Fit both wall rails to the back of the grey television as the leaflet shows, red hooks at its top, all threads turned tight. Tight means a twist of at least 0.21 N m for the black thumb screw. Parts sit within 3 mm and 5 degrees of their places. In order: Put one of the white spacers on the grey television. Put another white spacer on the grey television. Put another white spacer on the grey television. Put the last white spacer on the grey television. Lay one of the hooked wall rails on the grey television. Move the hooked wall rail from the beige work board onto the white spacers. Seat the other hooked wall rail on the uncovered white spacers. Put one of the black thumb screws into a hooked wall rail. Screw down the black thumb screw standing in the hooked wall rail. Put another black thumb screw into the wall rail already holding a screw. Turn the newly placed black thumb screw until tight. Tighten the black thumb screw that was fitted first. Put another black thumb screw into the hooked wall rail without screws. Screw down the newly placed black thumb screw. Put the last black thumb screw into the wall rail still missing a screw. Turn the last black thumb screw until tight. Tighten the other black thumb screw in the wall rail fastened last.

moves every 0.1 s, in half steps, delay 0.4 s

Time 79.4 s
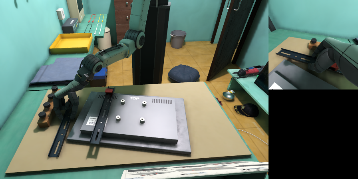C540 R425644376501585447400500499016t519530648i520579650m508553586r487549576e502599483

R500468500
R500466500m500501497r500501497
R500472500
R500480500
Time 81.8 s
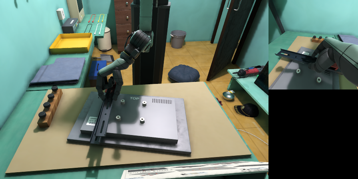C540 R477619380496584447401501510016t519531648i520579650m508554576r486552568e518602492

R577516504500504497500
R555510504
R533506502500502500500
R514502502
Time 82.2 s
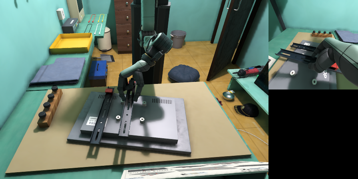C540 R498622382494584447401502514016t519531648i521579650m508554576r486552568e522602493

hold
R500498500501498499500
Rt507536487
hold
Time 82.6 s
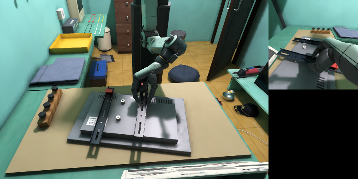C540 R511625383493584446401502517016t519531648i521579650m508554576r486552568e525602492

hold
R501502501
R501508501501500499500
R500512500
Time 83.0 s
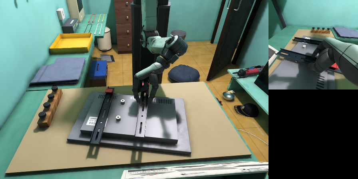C540 R511625383493584447401502516016t519531648i521579650m508554576r486552568e525602492

R501510499
R501508501501500501500
R501506501
R500504500
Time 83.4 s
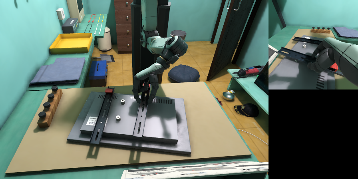C540 R512626383494585447401503516016t521531648i521579650m508554576r486552568e525602492

R500504500t503528491i504474491
Rt501510498i501491498
Rt500499500i500501500
hold
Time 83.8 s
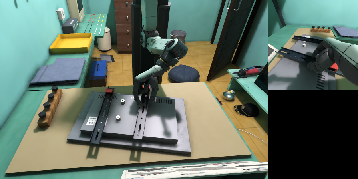C540 R512629383493585448401502516016t521531648i521579650m508554576r486552568e525602492

hold
Rt500500499i500501500
Rt500498500i500502500
Rt499494500i499506500m500499504r500499503
